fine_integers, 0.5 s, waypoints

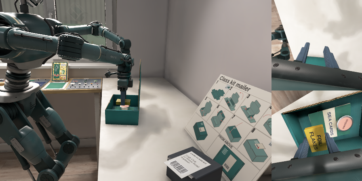R 519 -57 98, 0 -2 -100, 1 100 -2, 44. L 495 266 153, 1 0 -100, 99 -11 1, 40. Base. Camera 618 -1005 441, -4 96 -29, 100 5 2
51853,-5687,9780,-104,-31371,270,4433,49507,26628,15267,23359,20921,86,4018,0,0,0

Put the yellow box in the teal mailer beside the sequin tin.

51885,-4881,3852,63,-31390,129,4305,49495,26608,15279,23360,20920,86,4018,-4,-23,1
